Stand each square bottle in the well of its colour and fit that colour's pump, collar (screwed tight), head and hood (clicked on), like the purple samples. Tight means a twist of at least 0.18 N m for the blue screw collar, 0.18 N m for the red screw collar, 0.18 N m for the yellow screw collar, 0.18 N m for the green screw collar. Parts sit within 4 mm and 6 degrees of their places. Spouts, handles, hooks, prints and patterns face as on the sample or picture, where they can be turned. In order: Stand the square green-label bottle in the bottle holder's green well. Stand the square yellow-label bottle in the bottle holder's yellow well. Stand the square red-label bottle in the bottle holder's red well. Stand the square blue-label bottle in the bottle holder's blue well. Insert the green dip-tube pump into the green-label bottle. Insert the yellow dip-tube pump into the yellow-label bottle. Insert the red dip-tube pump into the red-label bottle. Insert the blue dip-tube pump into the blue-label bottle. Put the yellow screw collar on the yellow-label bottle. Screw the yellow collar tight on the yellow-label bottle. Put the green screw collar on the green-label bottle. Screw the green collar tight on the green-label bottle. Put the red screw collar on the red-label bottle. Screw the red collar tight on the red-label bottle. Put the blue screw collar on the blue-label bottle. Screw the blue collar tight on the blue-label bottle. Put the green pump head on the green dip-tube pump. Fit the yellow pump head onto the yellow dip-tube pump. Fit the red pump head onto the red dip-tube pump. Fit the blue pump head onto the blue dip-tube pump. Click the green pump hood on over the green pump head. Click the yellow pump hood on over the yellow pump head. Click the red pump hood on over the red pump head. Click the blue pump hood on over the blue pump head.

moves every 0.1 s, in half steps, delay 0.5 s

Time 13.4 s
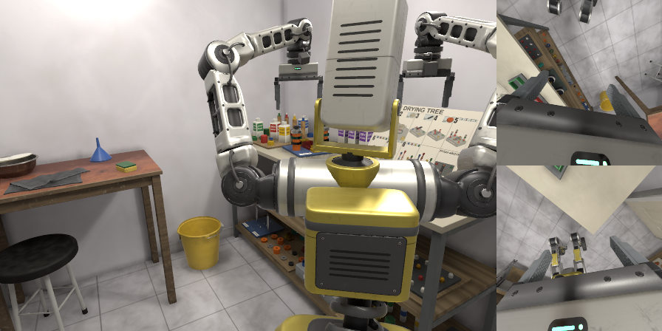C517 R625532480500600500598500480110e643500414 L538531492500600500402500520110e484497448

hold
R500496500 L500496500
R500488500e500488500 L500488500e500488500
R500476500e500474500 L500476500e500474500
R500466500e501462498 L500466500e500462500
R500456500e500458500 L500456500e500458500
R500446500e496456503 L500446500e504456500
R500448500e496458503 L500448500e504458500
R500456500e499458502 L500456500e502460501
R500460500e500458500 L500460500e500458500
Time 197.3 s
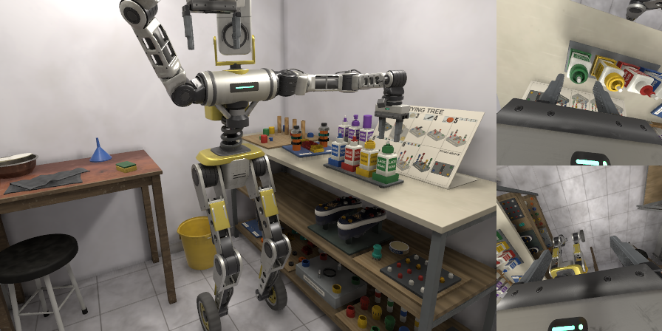C517 R481488459500600500411500454110e425455499 L630569539498600499447500585056e612520609

L498490499496466503500
L498492499496474503500
hold
hold
L501500498500500500500
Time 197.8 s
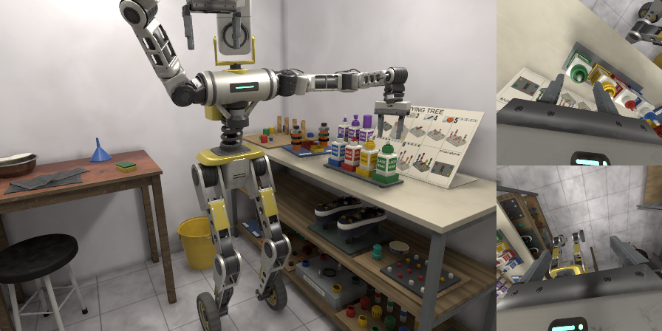C517 R481488459500600500411500454110e425455499 L630566539496600495423500564056e611519610

hold
L500500500 B496500500
B485500502
B470500503
B456500504
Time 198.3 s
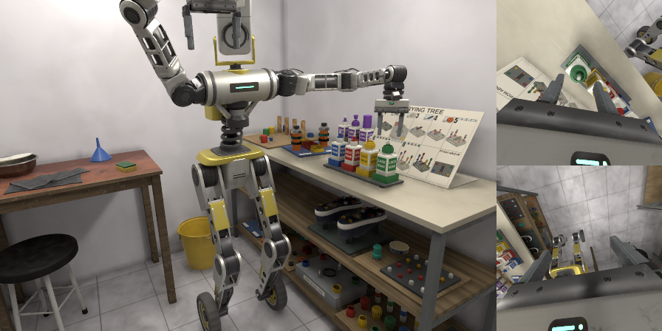C517 R481488459500600500411500454110e425455499 L629565538495600492415500552056e611519611

B447500505
B443500506
B444499506
B449499505
B460500504
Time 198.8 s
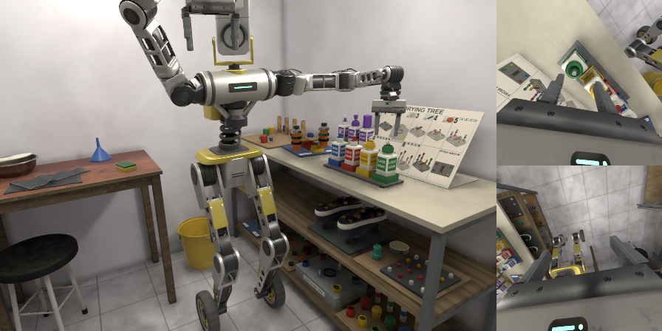C517 R478488466500600500412500453110e421455508 L626565546495600492414500552056e606519622

B475500503
B491500502
B500500508
B502500521
R502500501 B501500537
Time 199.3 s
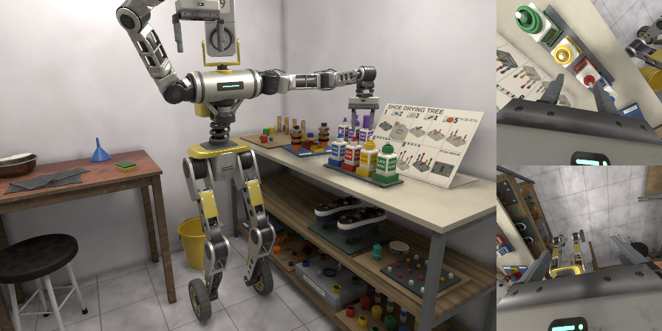C517 R467487492500600500412500452110e409455532 L613565575496600492413500550056e592519649

R503498504 L502500505 B500500550
B499500560
B499500568
L499500502 B500500573
R502500501 B500500575
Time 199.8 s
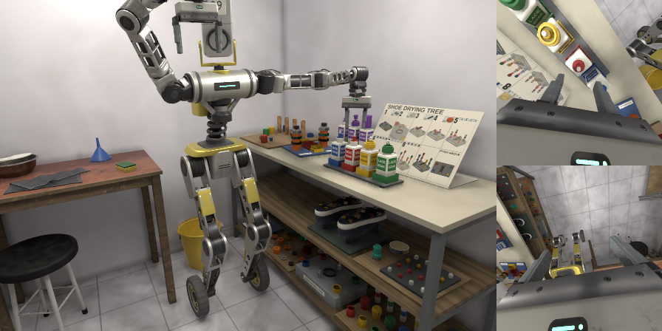C517 R470488495500600500415500448110e413455530 L612565584496600492411500546056e588519658

B500500573
B500500569
B500500561
R498500499 B500500551
B500500538
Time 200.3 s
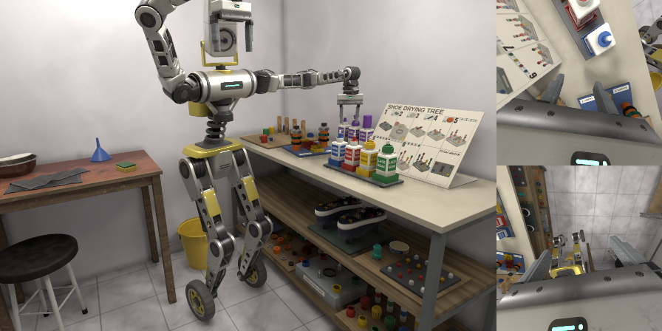C517 R498488500500600500430500429110e435455520 L615565621498600491403500524056e573518688

L501498498 B500500525
R498500499
R496500498 L502500496
hold
hold
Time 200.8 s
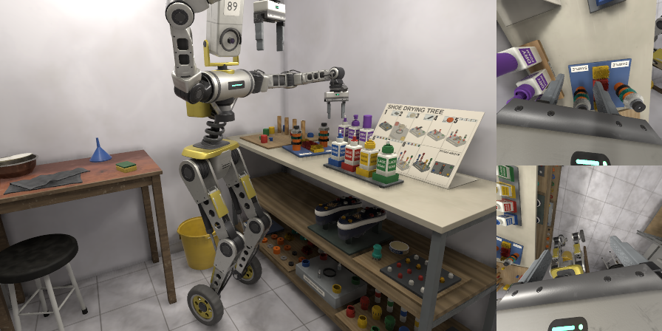C517 R521488509500600500446500416110e453455516 L609565652500600491400500503056e557518706

hold
L497482510497486501500
L496466521496472500500
L492466537494464499500
L491476549494462499500
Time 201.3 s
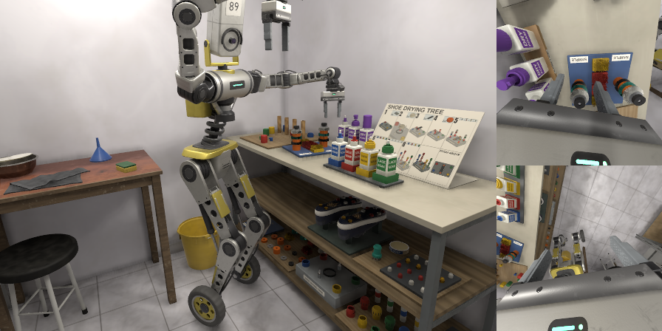C517 R525488511500600500450500413110e456455515 L608565658500600491400500498056e553519710

L490488558496462500500
L490496558496462498500
L489502557495460497500
L488504559495460497500
L490506560495462497500
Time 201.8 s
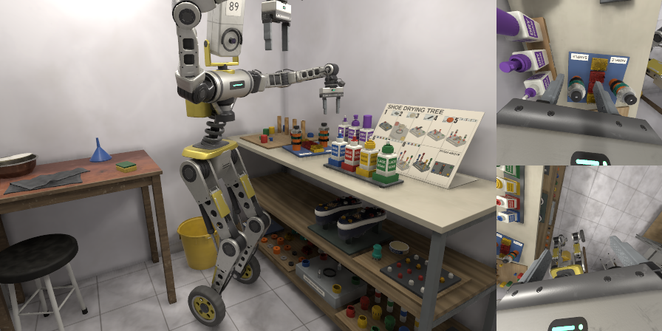C517 R525488512500600500450500413110e456455515 L606559663503599488402500478056e547516714

L490508558496462495500
L490510558496460495500
L490510560496460495500
L490512560496462495500e455494513
L490514558497462496500e459494510
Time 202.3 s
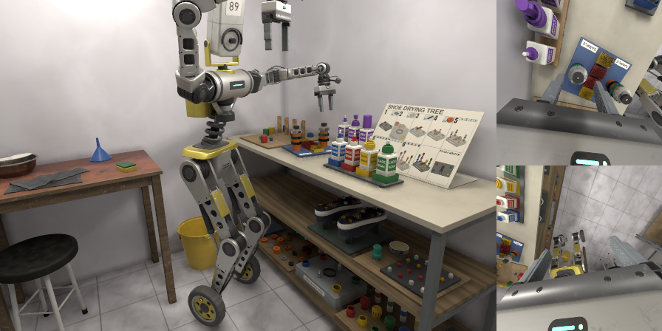C517 R525488512500600500450500413110e456455515 L604559679510598485417500445056e533511721

L490514558497462496500e462492508
L490514560498460495500
L491514561498460495500
L490514560498462495500
L490516560498462495500
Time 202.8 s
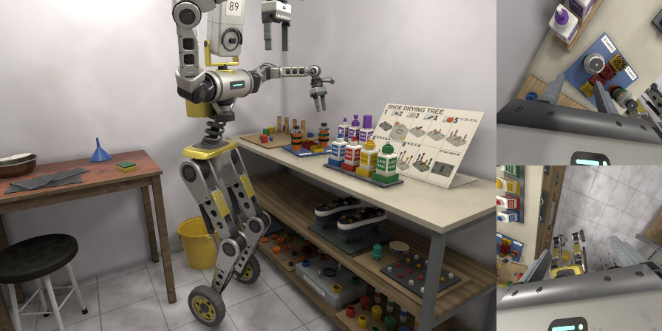C517 R525488512500600500450500413110e456455515 L601562695519597486441500419056e521507725

L490516560498462495500
L490516560499462493500
L490516560501460494500
L489516562501460494500e479498501
L490516560501462494500e484502501
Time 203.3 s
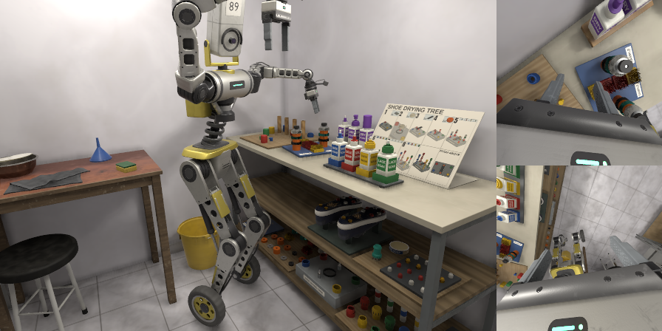C517 R525488512500600500450500413110e456455515 L598566711527596493474500403056e512504726

L489516562501462494500
L489518562503462495500
L489518562503460495500
L488516559503460495500
L487516561503462495500
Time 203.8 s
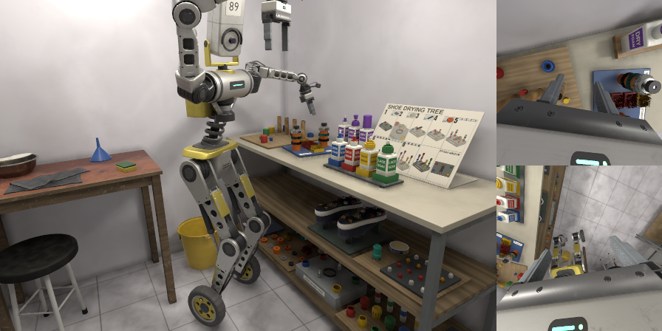C517 R525488512500600500450500413110e456455515 L595570727533594503510500401056e506503727

L487518561503462495500
L487518561503460495500e506504501
L487518561505460496500e508508502
L487516561505462496500
L485518560505462496500
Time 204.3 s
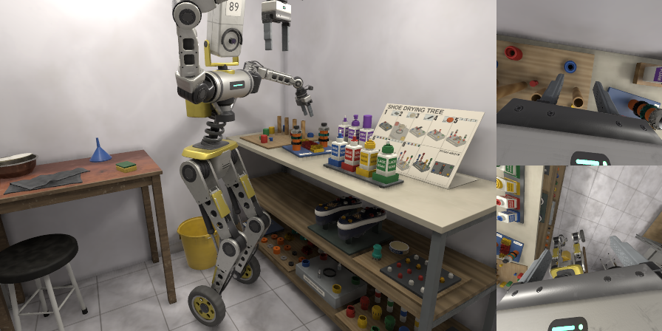C517 R525488512500600500450500413110e456455515 L592574741535592516541500409056e505502726

L485518560505462496500
L485518560505462498500
L485518560505460498500
L485518560506460496500
L483520559506462496500
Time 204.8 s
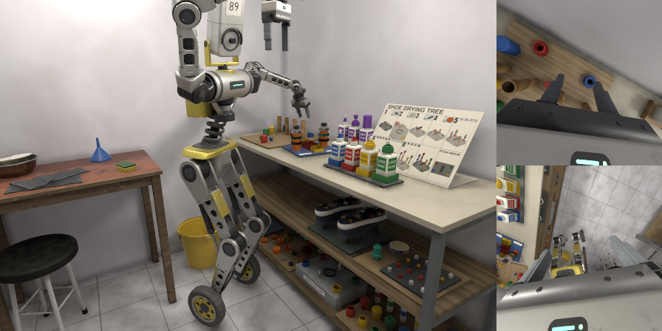C517 R525488512500600500450500413110e456455515 L588579759530590532573500432056e507503726

L483520559505462498500
L483520559507460499500
L484522557507462499500
L485526551504470500500
L490526542503480499500
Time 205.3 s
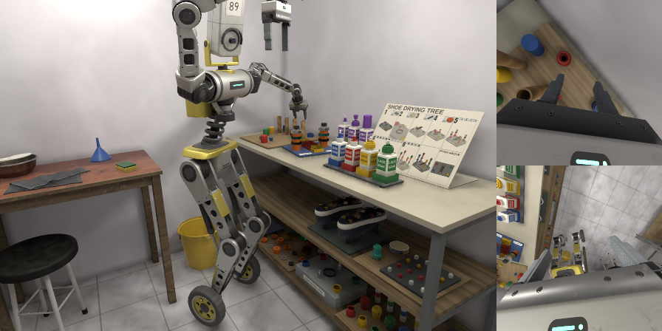C517 R525488512500600500450500413110e456455515 L584584775518587545593500462056e515505726

L494520524503490499500
L498512508502496501500
L499506502
hold
hold
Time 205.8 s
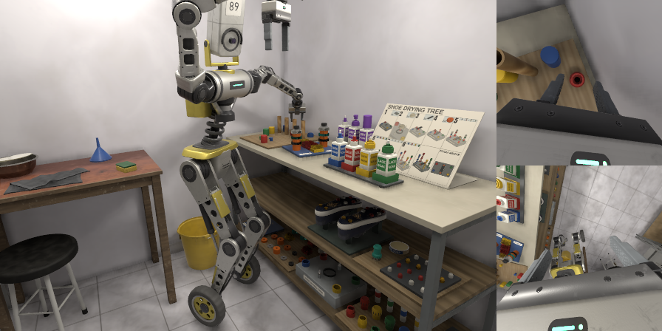C517 R525488512500600500450500413110e456455515 L580591790503585552600500493056e526511724

hold
L505506496500496500500
L511516492500494500500
L510534494500494500500
L504548497
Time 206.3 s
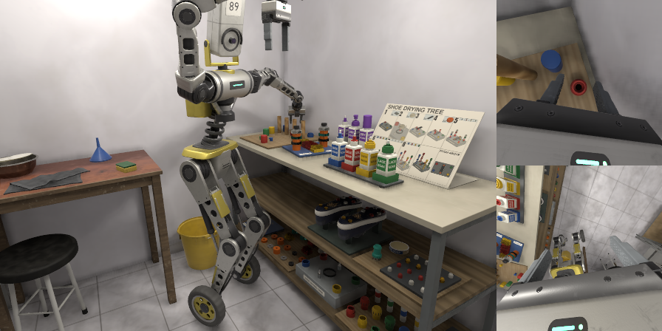C517 R525488512500600500450500413110e456455515 L579593792502585553600500497056e528513724

L500552500
L500546500
L500532500
L500518500
L500508500
hold
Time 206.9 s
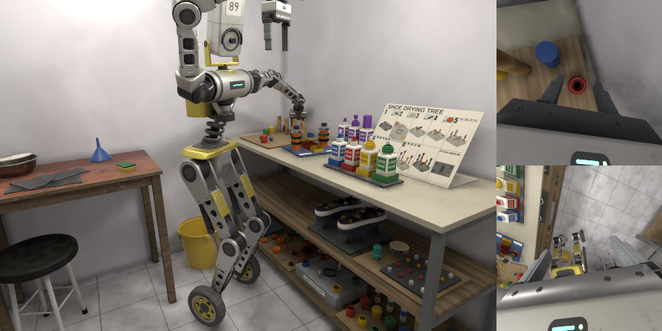C517 R525488512500600500450500413110e456455515 L581601791500585553600500500056e536517721

hold
L500500500500500500480
hold
hold
hold
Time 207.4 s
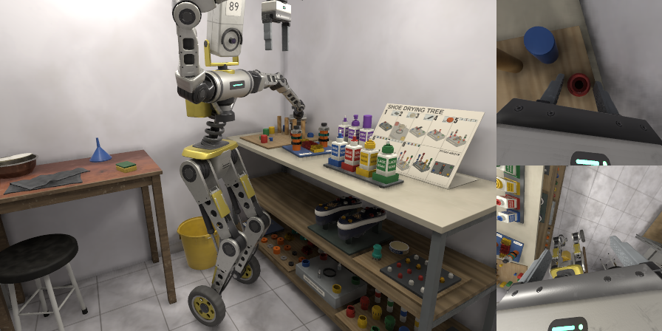C517 R525488512500600500450500413110e456455515 L581607791500585553600500500056e541520718

L500500500500500500494
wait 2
L498478499
L499454497
Re500500500 L500430496498502499500e447460525
L502420487498504499500
L504418471500506500500
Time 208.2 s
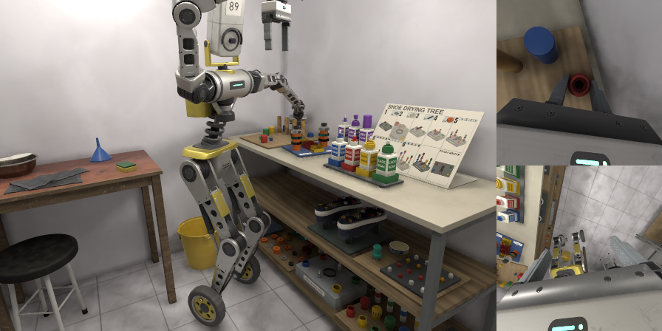C517 R525488512500600500450500413110e456455515 L581607791500585553600500500040e541520718

L509426448500506500500
L513436426500508500500
L515446409500508500500
L514458397500508500500e468470501
L515466393500508500500e475480501
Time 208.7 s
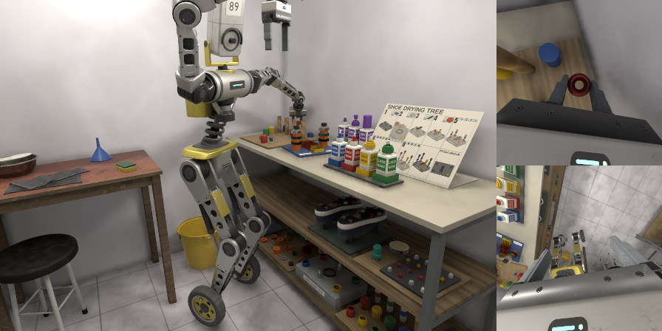C517 R525488512500600500450500413110e456455515 L581590788501585553600500498040e527509724

L516474389498508499500e487488500
L515482387497508501500e498494499
L515486387497508501500
L515488387499508502500
L515490388499508502500
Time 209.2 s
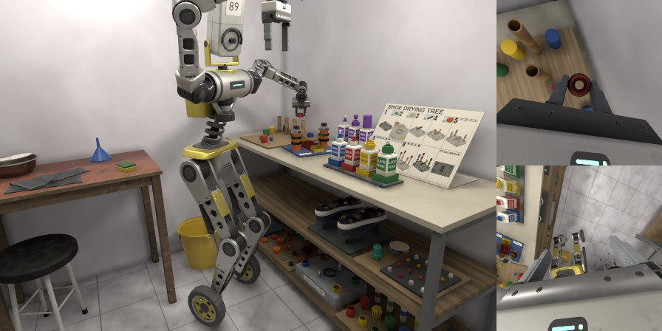C517 R525488512500600500450500413110e456455515 L585576764506584554600500490040e517500725

L515492388500508500500
L515494387498506499500
L515494387497508501500
L516494389499508502500
L516494389500508500500
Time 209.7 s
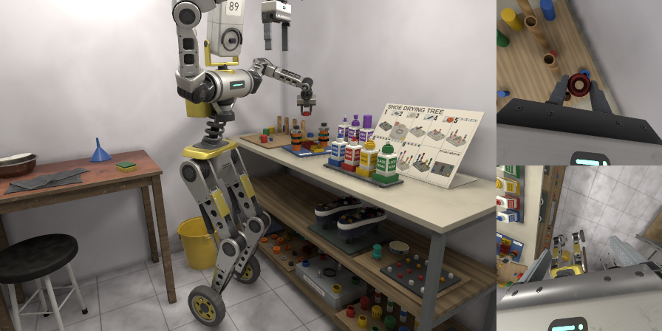C517 R525488512500600500450500413110e456455515 L589571734509584553598500483040e519499724

L516494389500508500500
L515494388500508500500
L515494388500508500500
L515494391500508500500
L514494402500508500500
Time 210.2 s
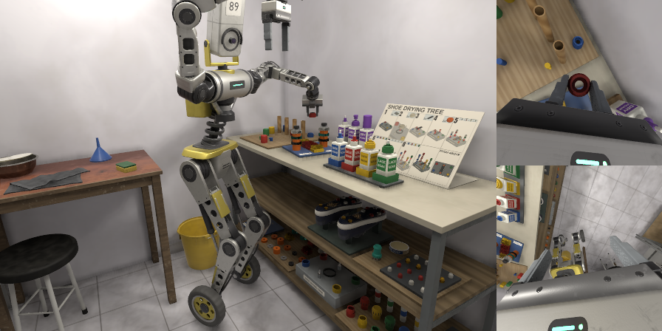C517 R525488512500600500450500413110e456455515 L593569704513585551597500476040e532506722

L512496414500506500500e560530448
L512496419500506500500e557504446
L513494408500506500500e562482435
L515494396500508500500e564476423
L516492389498508499500e562478410
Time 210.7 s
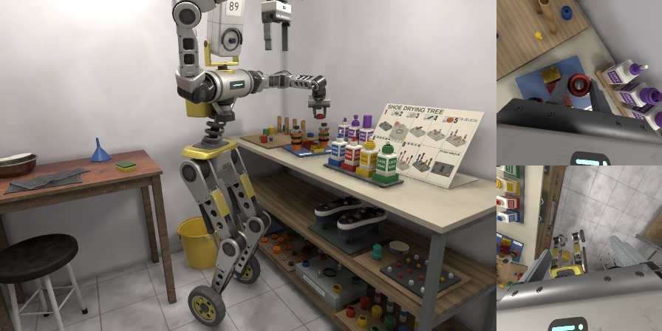C517 R525488512500600500450500413110e456455515 L597567676517585550595500469040e552521710

L515494388497508501500e555474407
Re497496496 L515494388500508500500e546464402
L515494387500510500500e539456394
L515494387498510499500e528450393
L515494388498508499500e517450392
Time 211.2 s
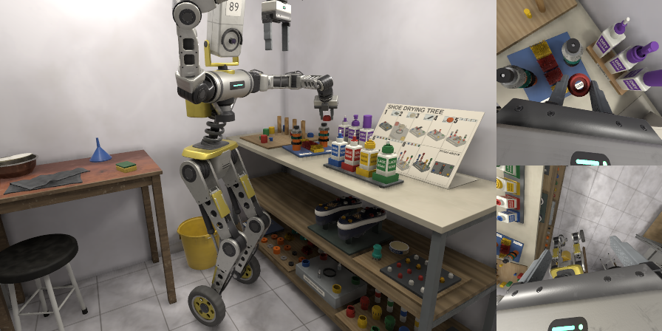C517 R525488512500600500450500413110e456455515 L601566650520585550593500463040e568518692

L515494388498508499500e508454387
L515496388500508500500e501476388
L515494387500508500500e494494389
L515498388498510499500
L514498390498510499500
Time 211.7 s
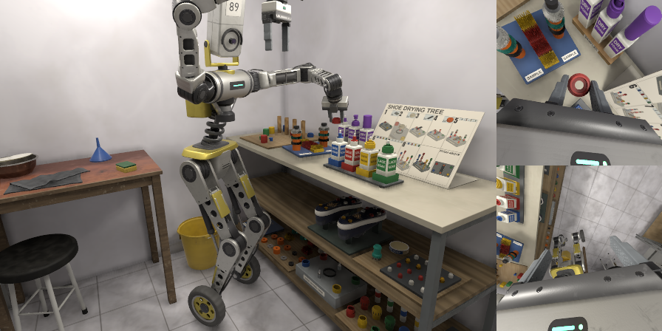C517 R525488512500600500450500413110e456455515 L605564620523585548590500456040e577507664

L514500397500508500500
L511506418500506500500
L507510443
L505512473
L504512493
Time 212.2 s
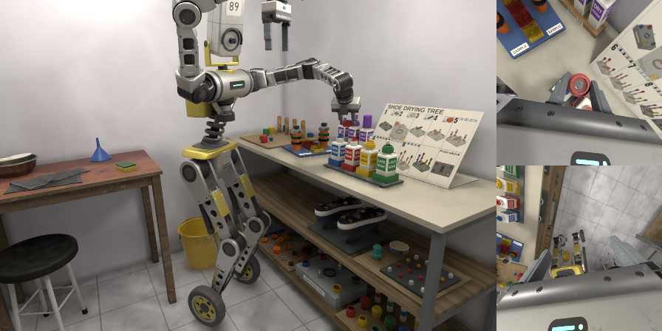C517 R525488512500600500450500413110e456455515 L609563591527585546586500449040e575505634

hold
hold
L499500502
hold
hold
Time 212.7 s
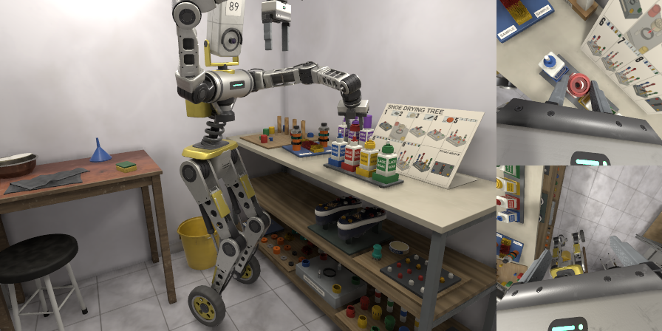C517 R525488512500600500450500413110e456455515 L611565577528585545585500447040e570509619

L500504500
L500524500
L498544499
L498548499
L500540500
L500530500
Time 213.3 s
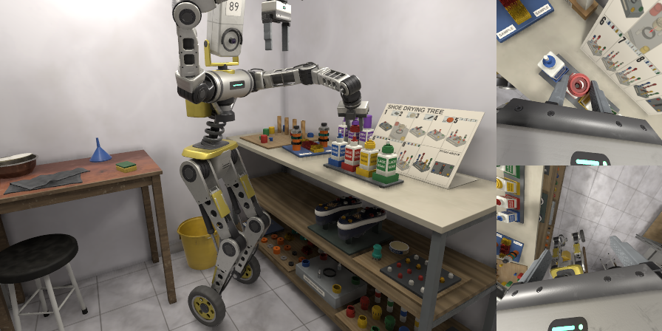C517 R525488512500600500450500413110e456455515 L611566578528585545585500447040e570509620

L500520500500500500510
hold
hold
hold
L498500499497500501500
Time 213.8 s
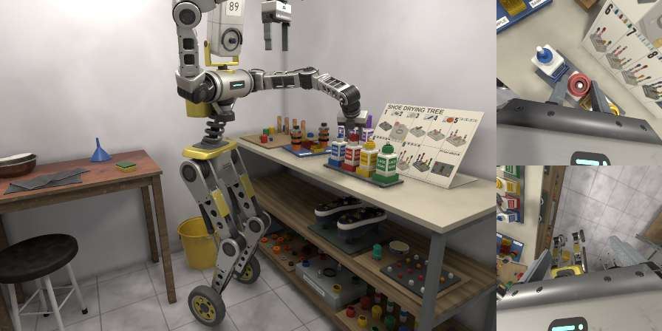C517 R525488512500600500450500413110e456455515 L611575577528585545585500447040e570514618

L498500499486500509500
L501500498474500516500
L501500498468500519500
L499502497467500521500
L497502496468500522500
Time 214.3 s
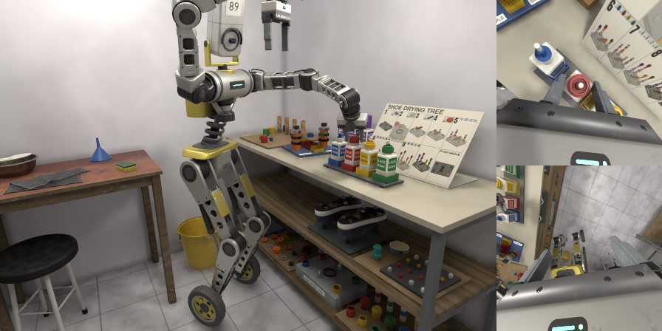C517 R525488512500600500450500413110e456455515 L611577578528585545585500447050e570515619

L497504496469500520500
L497506496468500519500
L499506497469500518500
L498502499480500512500
hold
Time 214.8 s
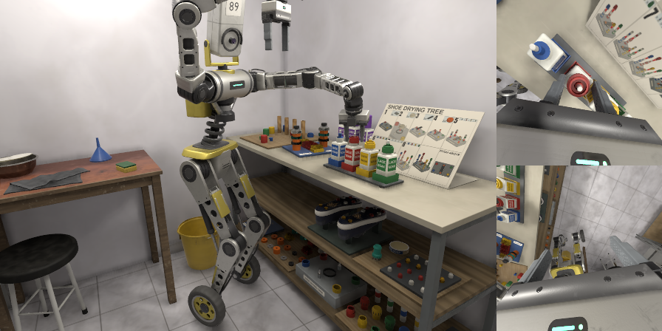C517 R525488512500600500450500413110e456455515 L611578577512597520585500447050e576515631

hold
hold
L502502501500472500500
L502502501500444500500
L500500500500430500500
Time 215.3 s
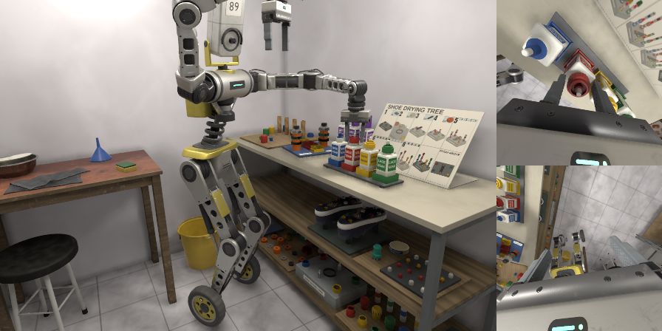C517 R525488512500600500450500413110e456455515 L610578576500600500585500447050e578517641

L500500500500432500500
L500500500500448500500
L500500500500466500500
L500500500500482500500
hold
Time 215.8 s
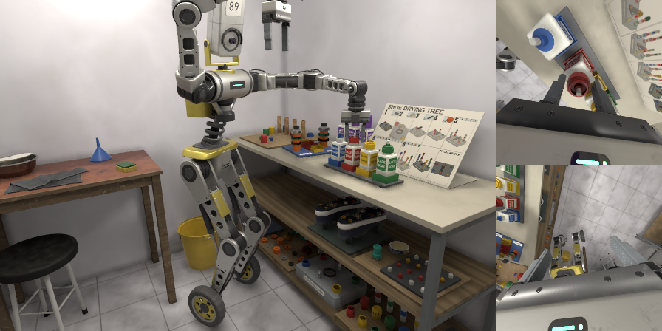C517 R525488512500600500450500413110e456455515 L610579576500600500596500471050e578517641

hold
L500500500500500500486
hold
hold
hold
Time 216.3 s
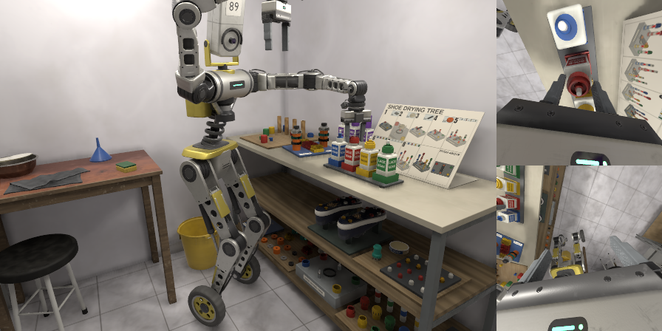C517 R525488512500600500450500413110e456455515 L610579576500600500600500506050e578517641

L500500500500508500500
L500500500500546500494
L500500500500586500500
L500500500500606500500
L500500500500610500500
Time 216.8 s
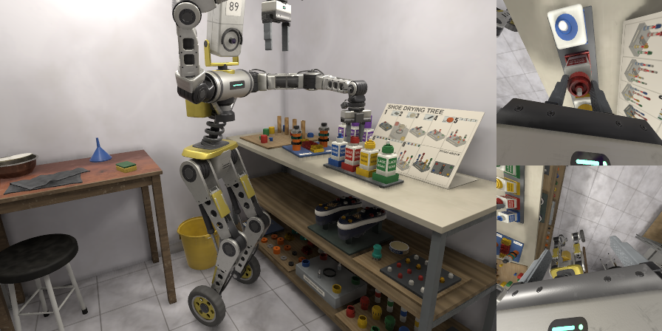C517 R525488512500600500450500413110e456455515 L610579576500600500600500506040e578517641

L500500500500610500500
L500500500500610500500
L500500500500610500500
L500500500500610500500
L500500500501610498500
